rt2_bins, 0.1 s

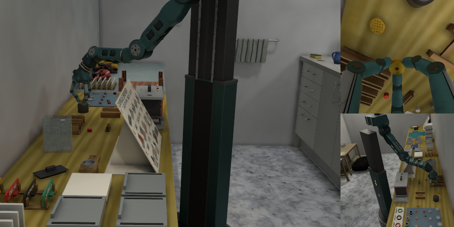R 230 -527 102, 0 0 -100, -68 73 0, 22, tips 0 -20 152, 16 9 152, -17 10 152. Base. Camera 1470 1143 620, -72 -63 -27, -66 75 3

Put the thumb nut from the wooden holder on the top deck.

0 128 128 134 128 128 128 242 128 128 128 128 128 128 128 128 128 128 128 128
